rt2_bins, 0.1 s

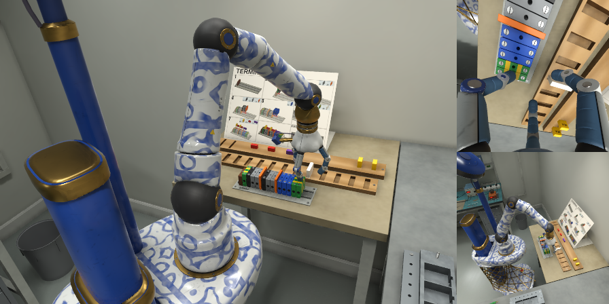R 476 4 67, 3 0 -100, 98 17 3, 67, tips 0 -40 145, 37 22 147, -36 21 147. Base. Camera -259 -495 675, 56 65 -51, 72 -68 -9

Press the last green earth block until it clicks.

0 129 128 139 120 124 121 101 128 125 128 130 129 128 126 129 128 128 128 128
